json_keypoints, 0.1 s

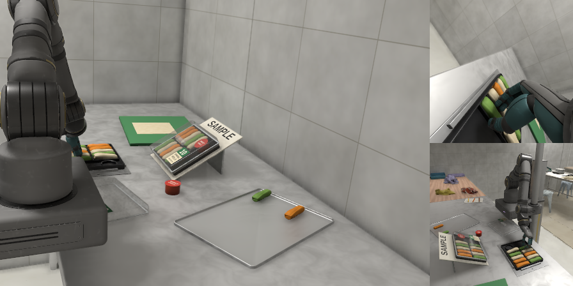R 203 469 31, 26 10 -96, 0 99 11, 24, tips 11 16 105, 18 53 105, 3 53 105. Base. Camera 13 -848 510, 41 86 -30, 91 -41 9
{"arm": {"points": [172.0, 457.0, 146.0, 202.8, 447.4, 28.3, 202.9, 491.1, 33.0], "thumb": [11.1, 16.4, 104.7], "index": [17.7, 52.8, 105.2], "middle": [3.1, 53.1, 105.1]}, "base": [0.0, 0.0, 0.000]}

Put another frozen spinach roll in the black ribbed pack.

{"arm": {"points": [172.3, 457.4, 151.3, 203.1, 447.6, 33.6, 203.2, 491.8, 38.3], "thumb": [10.9, 15.9, 104.7], "index": [17.8, 53.7, 105.3], "middle": [3.0, 53.2, 105.1]}, "base": [-0.1, 0.0, 0.000]}
